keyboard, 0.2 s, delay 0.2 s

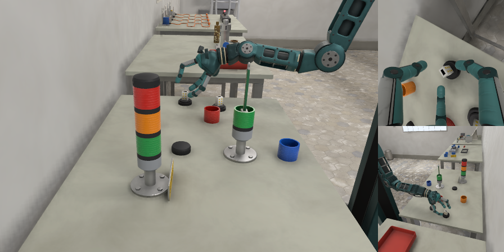R 1 359 1104, -64 76 4, 76 64 -4, 66, tips 0 -40 153, 36 21 153, -36 21 153. Base. Camera 424, 1 42 91, 100 -2 0

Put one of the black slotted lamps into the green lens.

> a2 f3 w1 x15 thumb 0 -3 2 index 4 3 3 middle -4 3 3
